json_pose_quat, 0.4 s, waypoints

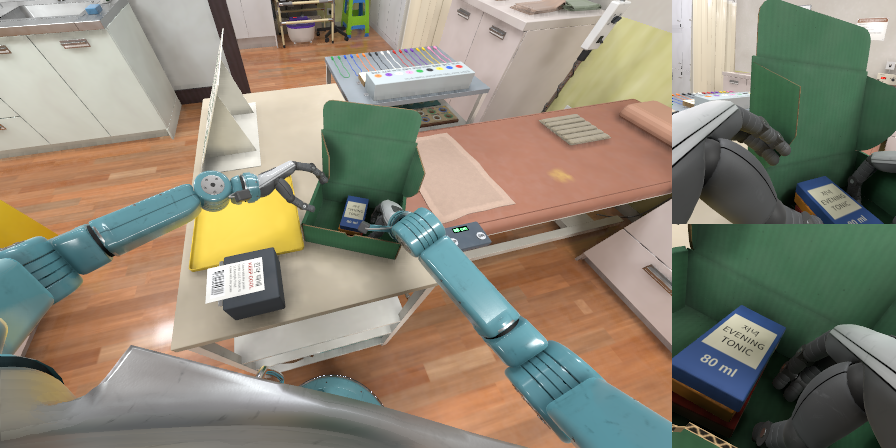R 531 -5 19, 6 33 -94, 100 -6 5, 35, tips 16 21 125, 21 73 125, 4 70 124. L 534 146 119, 4 -82 -57, -95 15 -29, 64, tips 15 -7 125, 21 -86 125, 4 -87 125. Base. Head 12 54. Camera 145 15 554, 58 12 -81, 21 -98 0
{"right": {"position": [0.531, -0.005, 0.019], "rotation": [0.098, -0.714, -0.680, -0.138], "gripper": 0.035, "thumb": [0.016, 0.021, 0.125], "index": [0.021, 0.073, 0.125], "middle": [0.004, 0.070, 0.124]}, "left": {"position": [0.534, 0.146, 0.119], "rotation": [0.255, 0.524, -0.714, 0.388], "gripper": 0.064, "thumb": [0.015, -0.007, 0.125], "index": [0.021, -0.086, 0.125], "middle": [0.004, -0.087, 0.125]}, "base": [0.000, 0.000, 0.000], "head": [0.208, 0.944]}

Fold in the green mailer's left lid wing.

{"right": {"position": [0.529, -0.006, 0.007], "rotation": [0.100, -0.715, -0.679, -0.130], "gripper": 0.045, "thumb": [0.013, 0.020, 0.125], "middle": [0.003, 0.086, 0.129]}, "left": {"position": [0.555, 0.192, 0.129], "rotation": [0.255, 0.526, -0.712, 0.389], "index": [0.021, -0.087, 0.125]}, "head": [0.202, 0.943]}
